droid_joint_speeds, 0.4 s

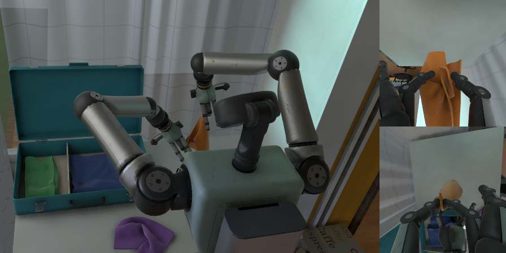R joints 138 -1 -131 84 -72 40 -19, 582 -85 411, 13 -26 -96, -99 -2 -13, 0, tips 0 -12 142, 23 77 145, 0 6 142, -23 89 140. L joints 107 30 -122 99 -25 18 -12, 580 -9 244, 9 -62 -78, 100 4 8, 31, tips 0 25 145, 23 -102 129, 0 -23 147, -23 -102 129. Torso joints 785. Base. Camera -670 447 1320, 76 -28 -59, -26 -96 13

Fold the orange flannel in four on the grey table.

[0.00, 0.00, 0.00, 0.00, 0.00, 0.00, 0.00, 1.00, 0.000, 0.000, 0.000, 0.000, 0.000, 0.000, 0.000, 0.000, 0.000, 0.000, 0.000, 0.000, 0.00, 0.00, 0.00, 0.00, 0.00, 0.00, 0.00, 0.75, 0.000, 0.000, 0.000, 0.000, 0.000, 0.000, 0.000, 0.000, 0.000, 0.000, 0.000, 0.000, 0.000, 0.000, 0.000, 0.000]
